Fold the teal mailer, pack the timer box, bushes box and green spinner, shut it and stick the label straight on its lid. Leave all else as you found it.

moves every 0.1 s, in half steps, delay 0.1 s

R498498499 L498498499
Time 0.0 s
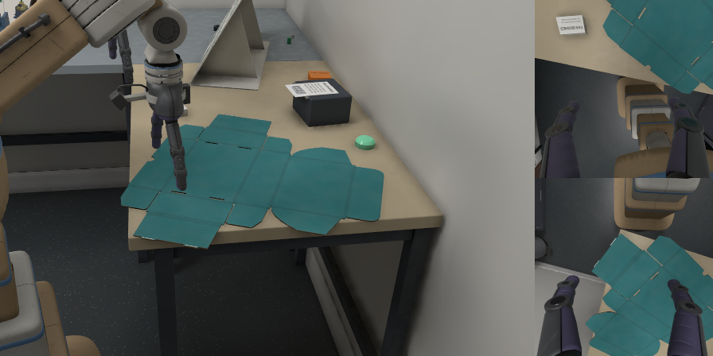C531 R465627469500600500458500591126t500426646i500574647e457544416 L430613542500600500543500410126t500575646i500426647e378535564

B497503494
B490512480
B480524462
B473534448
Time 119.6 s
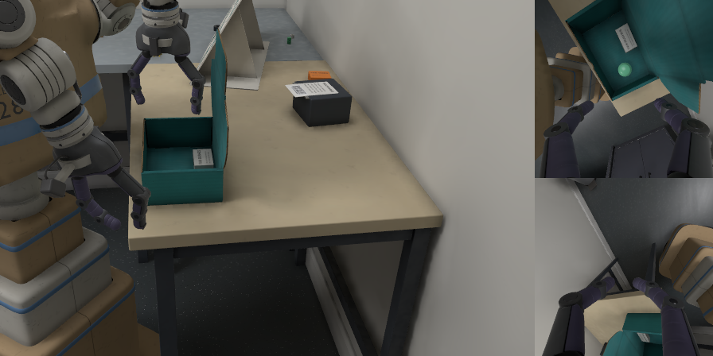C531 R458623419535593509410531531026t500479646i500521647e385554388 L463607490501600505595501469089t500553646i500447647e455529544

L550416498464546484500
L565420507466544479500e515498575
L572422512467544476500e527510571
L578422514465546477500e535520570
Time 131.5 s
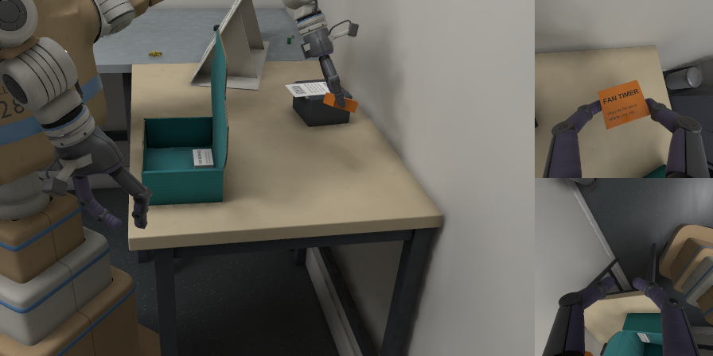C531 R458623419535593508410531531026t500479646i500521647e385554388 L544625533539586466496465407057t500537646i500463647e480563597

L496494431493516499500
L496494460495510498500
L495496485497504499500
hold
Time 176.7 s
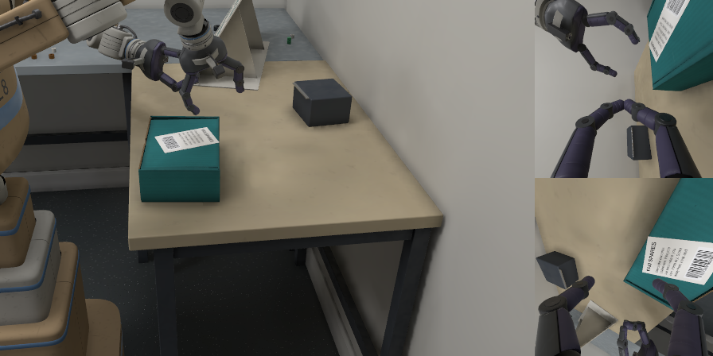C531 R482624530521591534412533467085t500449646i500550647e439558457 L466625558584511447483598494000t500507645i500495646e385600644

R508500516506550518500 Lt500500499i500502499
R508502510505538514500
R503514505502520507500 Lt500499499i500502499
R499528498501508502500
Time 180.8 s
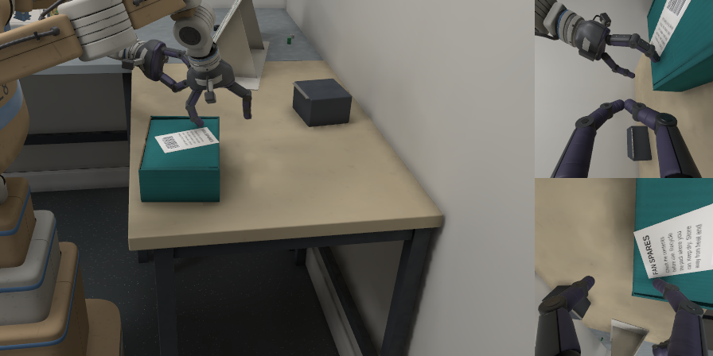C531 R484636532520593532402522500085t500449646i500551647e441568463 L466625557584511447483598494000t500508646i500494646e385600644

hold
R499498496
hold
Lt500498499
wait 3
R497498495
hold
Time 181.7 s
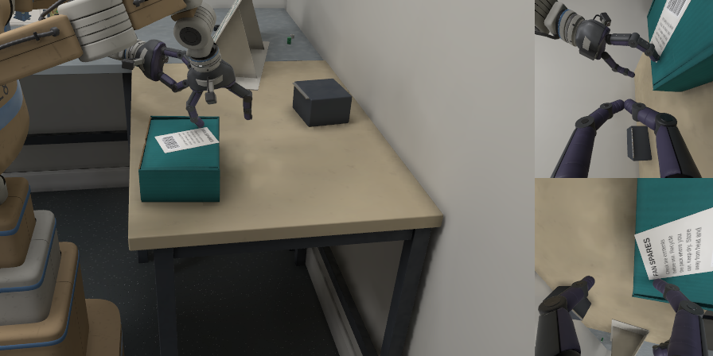C531 R484636531520593532402522500086t500449646i500551647e442568463 L466625557584511447483598494000t500508646i500494646e385600644

R499498494i500499499
hold
hold
R497496495i500499500
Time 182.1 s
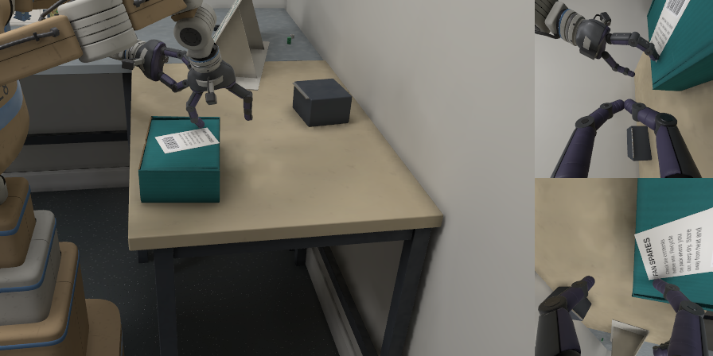C531 R485636531520593532402522500085t500449646i500551646e442568462 L466625557584511447483598494000t500508646i500494646e385600644

hold
Ri500500501
hold
hold
L498502483511500513500
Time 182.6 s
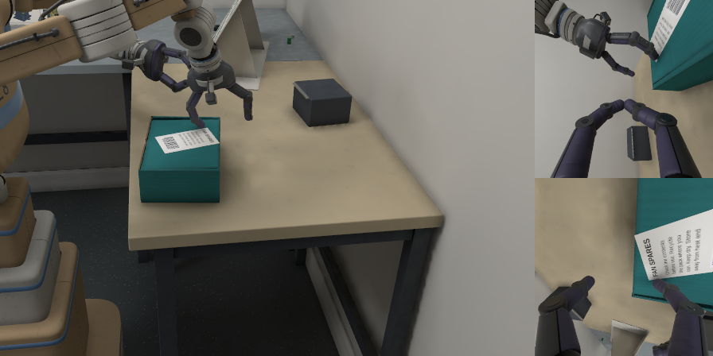C531 R485636531521593532402522500085t500449646i500551646e442568462 L466625557584511447483598494000t500508646i500494646e385600644

L498510467522500528500
L497514452531500540500
L498516448538498548500
L503518453543496552500
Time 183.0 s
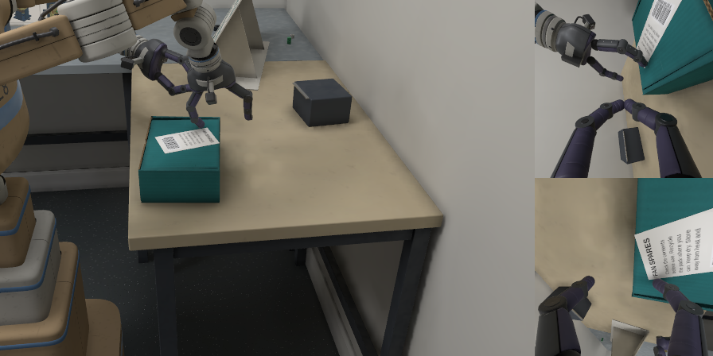C531 R485636531521593532402522500085t500449646i500551647e442567462 L466627551580532449467594506000t500508646i500494646e393588640

L506520458547494554500e575344351
L503516462542494549500e551382356
L499514469534494539500e534436385
L496520481521496526500e525482430
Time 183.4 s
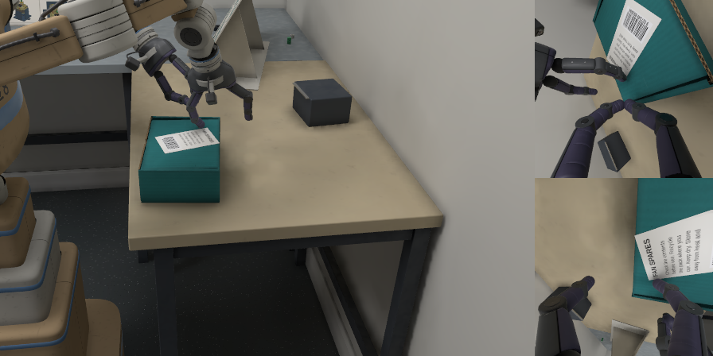C531 R485636530520593532402522500085t500449646i500551647e442567462 L467632542563570466437572530000t500508646i500494646e408558614

L496526491e518508469
L497524497e512516493
L498516500e508514500
L498508500
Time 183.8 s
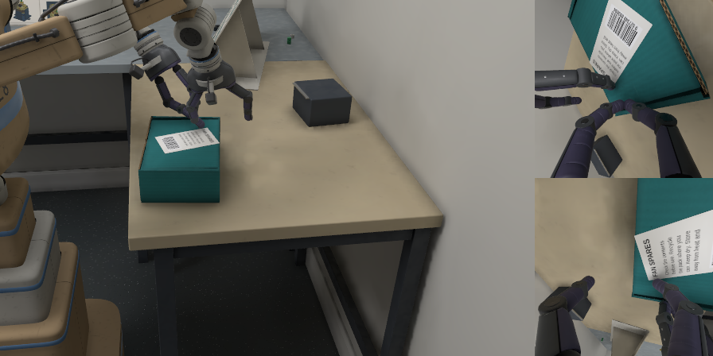C531 R485636530520593532402522500085t500449646i500550647e442567462 L466637540555579474429561535000t500508646i500494646e412556605

L497504497
L497502497
hold
hold
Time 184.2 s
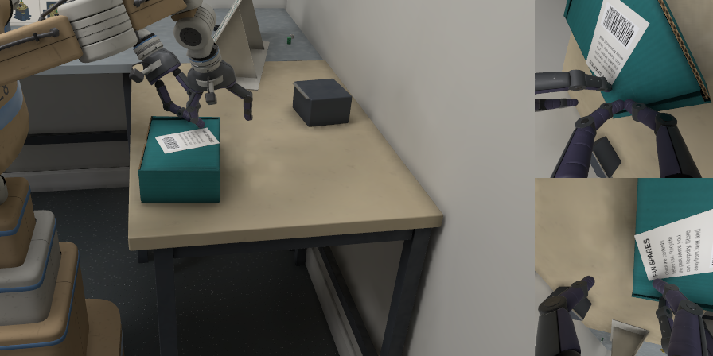C531 R485636531520593532402522500085t500449646i500551647e442567462 L466639540555579473429562535000t500507645i500494646e412557604

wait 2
L498502500
L498504500
Lt500497499i500507497
Lt500492496i500515492
Lt500488493i500522487
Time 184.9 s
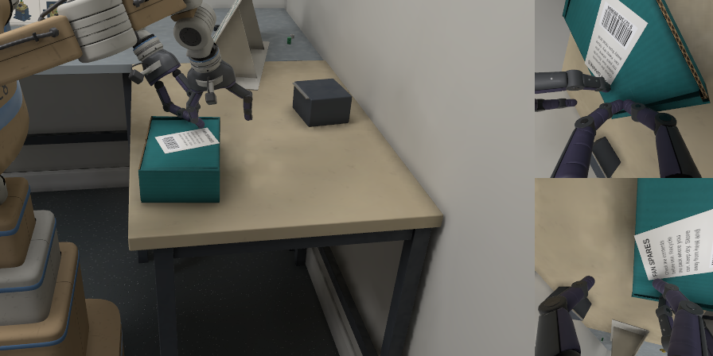C531 R485636530521593532402522500085t500449646i500551647e442567462 L466639540555579473429562535000t500506644i500494646e413558605

Lt500494496i500513493
L499500498t500501500i500503499
L499504498t500502501i500501500
L499508498t500502501
L499508498t500501500i500506497
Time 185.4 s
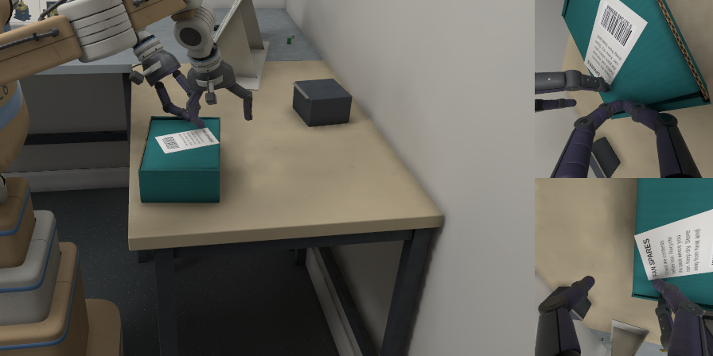C531 R485636531521593532402522500085t500449646i500551647e442567462 L466640540556579473429562534000t500505643i500492646e413558605

Lt500496497i500515492
Lt500492495i500521487
Lt500493496
Lt500497498i500515492
Lt500503501i500505498
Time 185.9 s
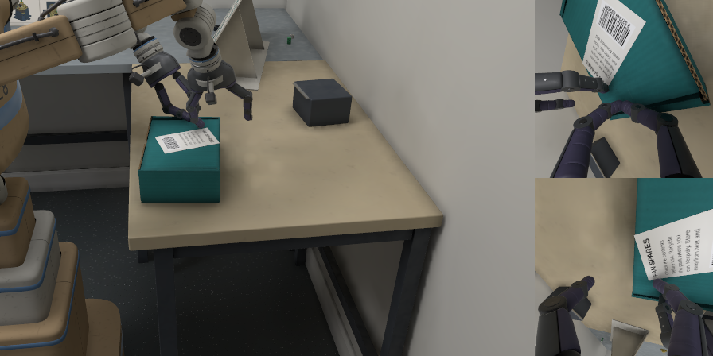C531 R485636531520593532402522500085t500449646i500551647e442568462 L466641540555579473429561535000t500504641i500493645e413559605

Lt500507503i500500501
Li500499501
Lt500501500i500509495
Lt500495497i500518489
Lt500494497i500519489
Lt500498499i500513493
Lt500505502i500503499
Lt500508504i500498502
hold
Lt500507503i500501500
Lt500501500i500510494
Lt500495497i500519489
Li500517490
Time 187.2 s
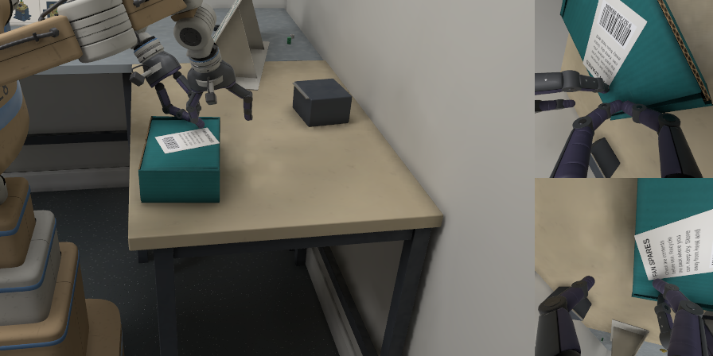C531 R485636530520593532402522500085t500449646i500551647e442567462 L466640540555579473429561535000t500505640i500492645e413559604

Lt500502501i500507497
Lt500508504i500498502
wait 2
Ri500500499 Lt500504502i500506497
Lt500498499i500514492
Lt500494497i500519489
Ri500500501 Lt500497499i500513493
Ri500500501 Lt500504502i500503499
Lt500508504i500498502
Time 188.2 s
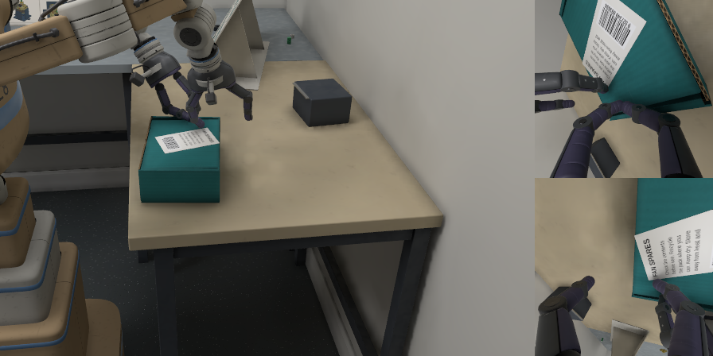C531 R485636531521593532402522500085t500449646i500551647e442567462 L466641540555579474429561535000t500504640i500493645e413559604

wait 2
Lt500502501i500509496
Lt500496498i500517490
Lt500495497i500519488
Lt500501500i500509495
Lt500507504i500498501
Lt500508504
hold
Lt500502501i500508496
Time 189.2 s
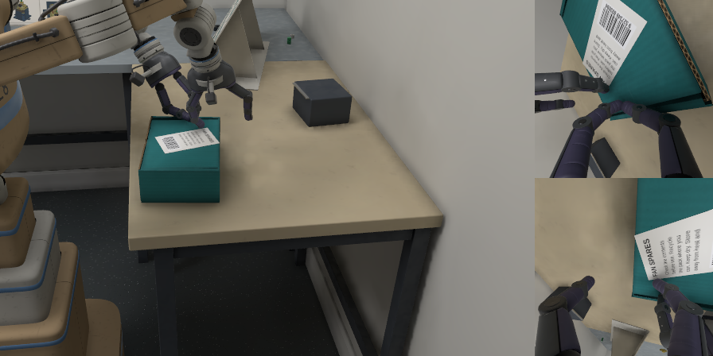C531 R485636530520593532402522500085t500449646i500551647e442567462 L466641540555579474429561535000t500505640i500493645e413559604

Lt500496498i500516491
Lt500495497i500518489
Lt500501501i500509496
Ri500500499 Lt500507504i500499502
Lt500508504i500498502
hold
Ri500500501 Lt500502501i500508496
Ri500500501 Lt500496498i500517490
Lt500495497i500518489
Lt500501500i500509495
Lt500507504i500498501
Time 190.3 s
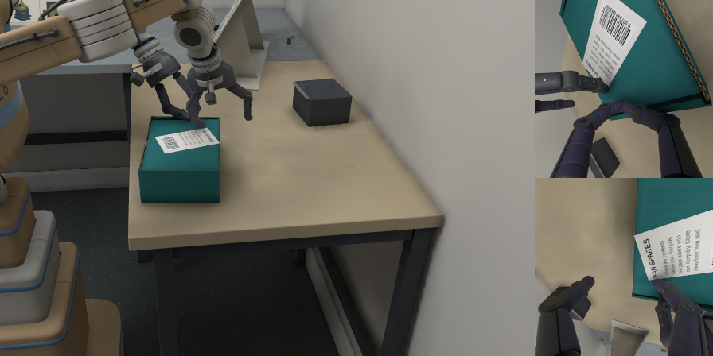C531 R485636530520593532402522500085t500449646i500551647e442567462 L466641540555579474429561535000t500504639i500494644e413559604

Lt500508504i500498502
hold
Lt500502501i500507496
Lt500497498i500516490
Lt500494497i500518489
Lt500500501i500509495
Lt500507504i500499501
Ri500500499 Lt500508504i500498502
hold
Lt500503501i500506497
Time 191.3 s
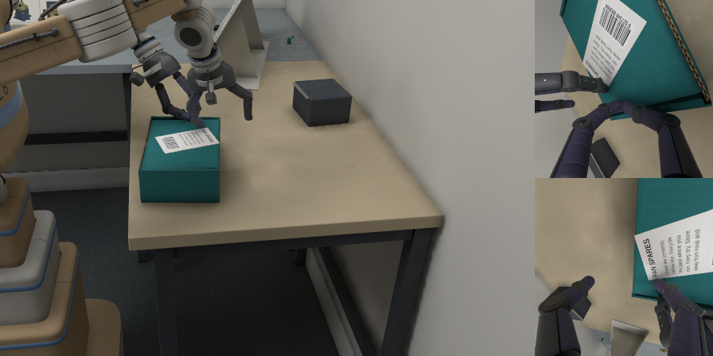C531 R485636530520593532402522500085t500449646i500550646e442567462 L466641540555579473429561535000t500505640i500491646e413559604

Lt500497498i500515491
R499498498i500500501 Lt500494497i500519489
R499498496 Lt500501501i500509496
R499498494 Lt500507504i500499502
R500498492 Lt500508504i500498502
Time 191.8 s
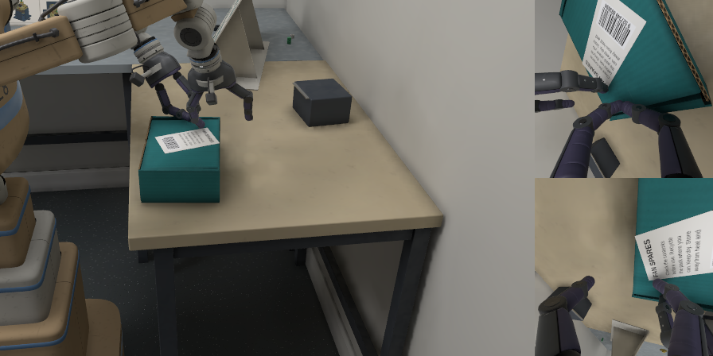C531 R485636530520593532402522500085t500449646i500551647e442567462 L466641540555579474429561535000t500504639i500493645e413559604

hold
Lt500502501i500508496
Lt500496498i500517490
Lt500495497i500519489
Lt500501500i500509495
Lt500507504i500499501
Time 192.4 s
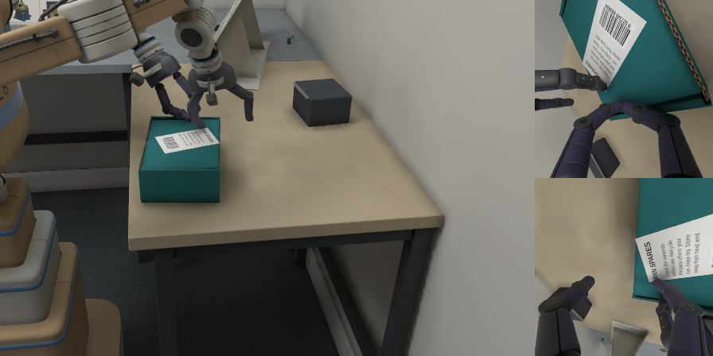C531 R485636530520593532402521500085t500449646i500550647e442567461 L466641540555579474429561535000t500504639i500494645e413559604

Lt500508504i500498502
Ri500500499
Lt500506503i500502499
Lt500499500i500511494
Ri500501500 Lt500494497i500519488
Lt500496498i500516491
Ri500500501 Lt500503501i500506497
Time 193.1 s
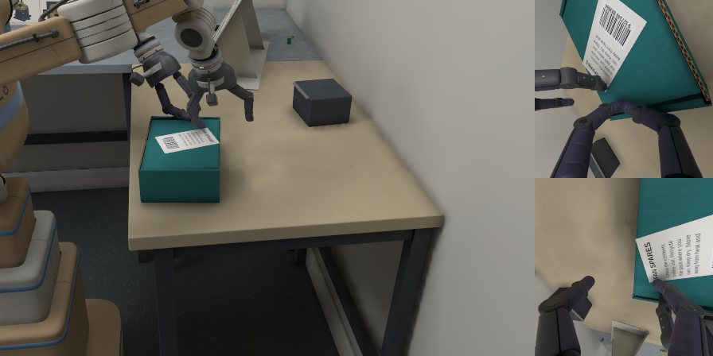C531 R485636530521593532402522500085t500449646i500551646e442568461 L466641540555579474429561535000t500504639i500494645e413559604

Lt500508504i500498502
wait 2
Lt500503502i500506497
Lt500498499i500515492
Lt500494497i500519489
Lt500498499i500512493
Lt500505503i500501500
Lt500508504i500498502
Ri500501500 Li500498501
L498502500t500506502i500502499
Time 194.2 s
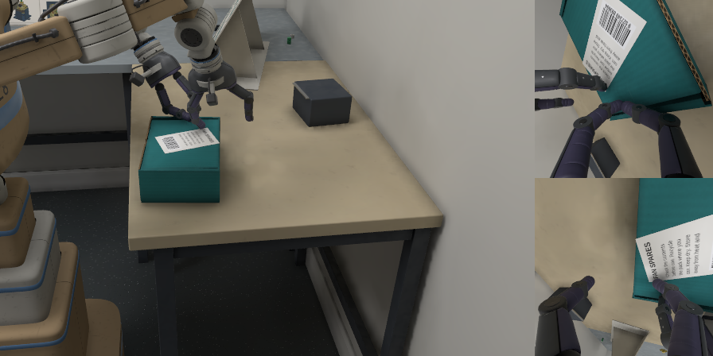C531 R485636529520593532402522500085t500449646i500550647e442567461 L466641540555579474429561535000t500505640i500491647e413559604

Lt500500499i500511494
Lt500495497i500519489
Lt500496498i500516491
Lt500503502i500505498
Lt500508504i500497502
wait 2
Lt500503502i500506497
Ri500501499 Lt500496499i500516491
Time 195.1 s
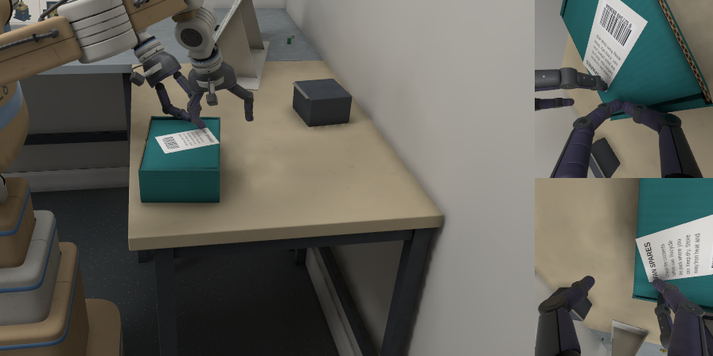C531 R485636529520593532402522500085t500449646i500551647e442567461 L466641540555579473429561535000t500505640i500491646e413559604

Lt500493497i500520488
Lt500497499i500513493
Lt500505503i500503500
Ri500500501 Lt500508504i500499502
Li500499501
Lt500506503i500501499
Ri500499500 Lt500501500i500510494
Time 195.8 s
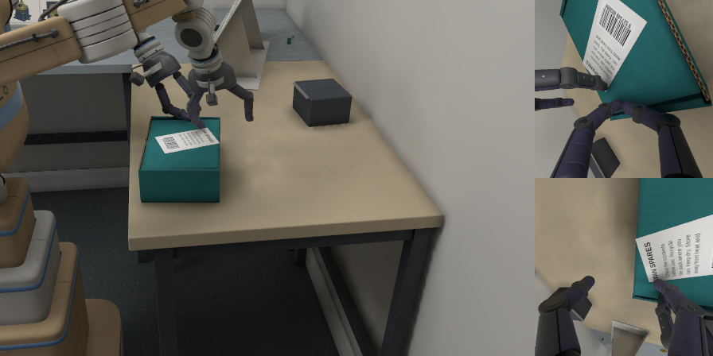C531 R485636529520593532402522500086t500449646i500551647e442567461 L466640540555579473429561535000t500505640i500492647e413559604

Lt500495497i500519489
Lt500495497
Lt500502501i500507497
Lt500508504i500498502
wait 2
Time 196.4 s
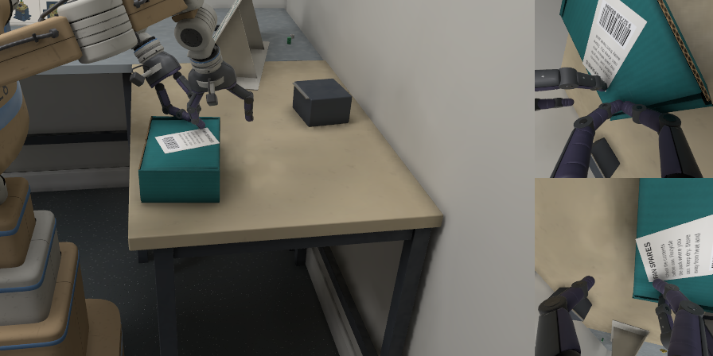C531 R485636529520593532402522500085t500449646i500551646e442567461 L466641540555579474429561535000t500505640i500492646e413559604

Lt500503502i500505497
Lt500498499i500514492
Lt500494497i500519488
R499498498 Lt500498499i500512493
Lt500505503i500501500
Lt500508504i500497502
hold
Lt500507503i500501500
Lt500501500i500510495
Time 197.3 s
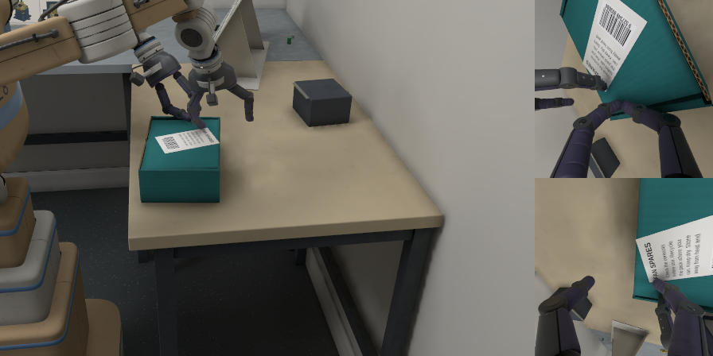C531 R485636529520593532402522500085t500449646i500551646e442568461 L466640540555579473429561535000t500505640i500491646e413559604

Lt500495497i500519489
Ri500500501
Lt500502501i500506497
Lt500508504i500497502
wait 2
Lt500503502i500506497
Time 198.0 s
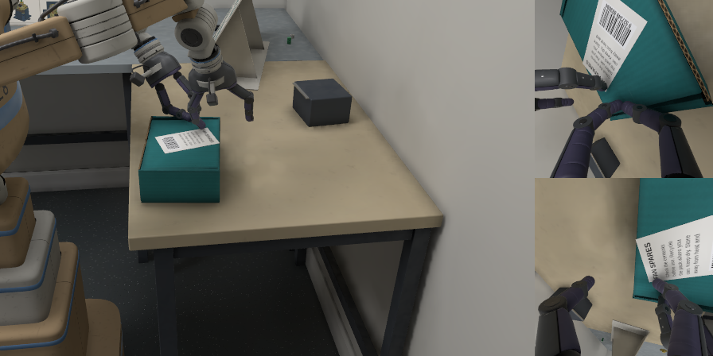C531 R485636529520593532402521500085t500449646i500550647e442567461 L466641540555579473429561535000t500505640i500491647e413559604

Lt500496499i500516491
Ri500500499 Lt500493497i500520488
Lt500497499i500513493
Ri500501499 Lt500504503i500503500
Lt500508504i500499502
Li500499501
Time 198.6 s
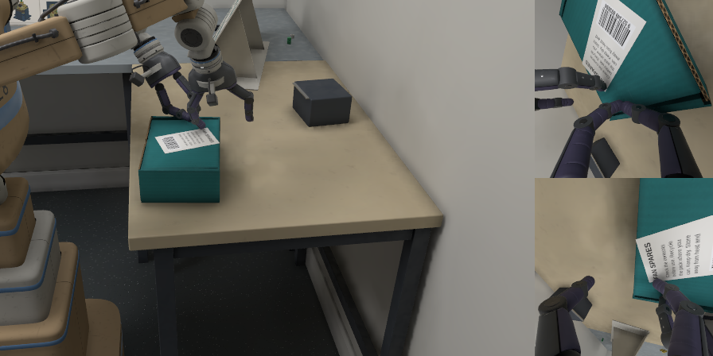C531 R485636529520593532402522500085t500449646i500551646e442568461 L466641540555579474429561535000t500504640i500493646e413559604

Lt500504501i500505497
Lt500498498i500515491
Lt500494497i500519489
Ri500500501 Lt500498500i500512494
Lt500505503i500502500
Lt500508504i500498502
hold
Lt500507503i500501500
Lt500501500i500510494
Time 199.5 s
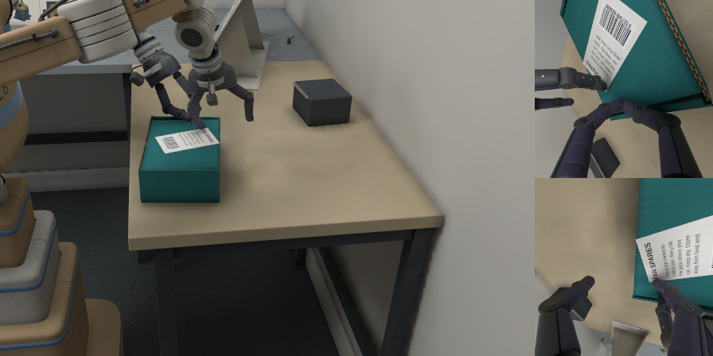C531 R485636529520593532402522500085t500449646i500551647e442567461 L466640540555579473429561535000t500505640i500492647e413559604

Ri500501500 Lt500495497i500518489
hold
Lt500502501i500506497
Lt500508504i500497502
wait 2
Ri500501499 Lt500503502i500506497
Lt500496499i500516491
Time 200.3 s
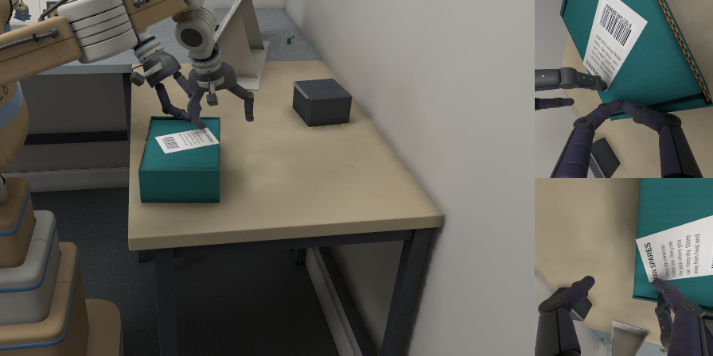C531 R485636529520593532402522500085t500449646i500551647e442567461 L466641540555579473429561535000t500505640i500491647e413559604

Lt500493497i500520488
Lt500497499i500513493
Lt500504503i500503500
Lt500508504i500498502
Ri500500501 Li500499501
Lt500505502i500503498
Lt500499499i500512493
Lt500494496i500519488
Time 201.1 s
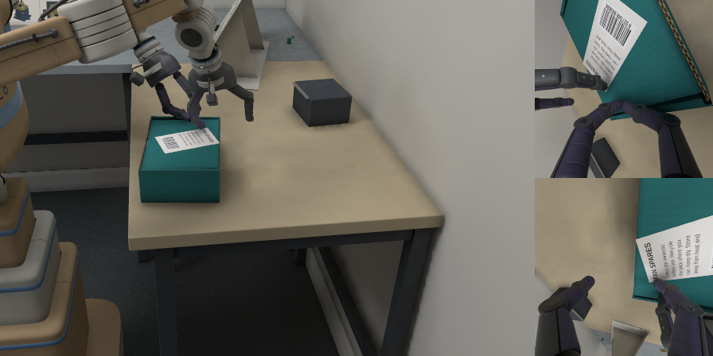C531 R485636529520593532402522500086t500449646i500551647e442567461 L466641540555579473429561535000t500505640i500492646e413559604

Lt500496498i500515491
Ri500499500 Lt500503502i500505498
Lt500508504i500497502
Li500498502
hold
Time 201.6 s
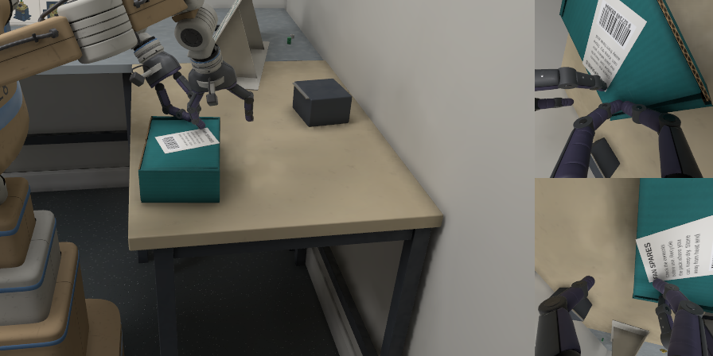C531 R485636529520593532402522500085t500449646i500551647e442567461 L466641540555579474429561535000t500504639i500493646e413559604

Lt500504502i500505498
Lt500497499i500515492
Lt500493497i500520488
Lt500496499i500514492
Lt500504503i500504499
Lt500507503i500498501
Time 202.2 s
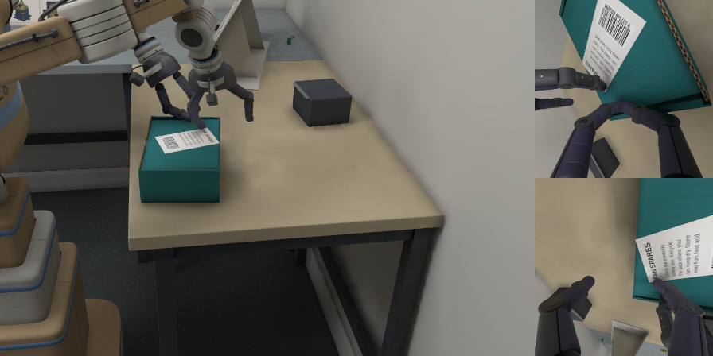C531 R485636529520593532402522500085t500449646i500551647e442567461 L466641540555579474429561535000t500504640i500493646e413559604

Lt500508503
Lt500507503
Lt500501501i500509496
Lt500496498i500517491
Lt500494497i500519489
Lt500501500i500508496
Lt500508504i500498502
hold
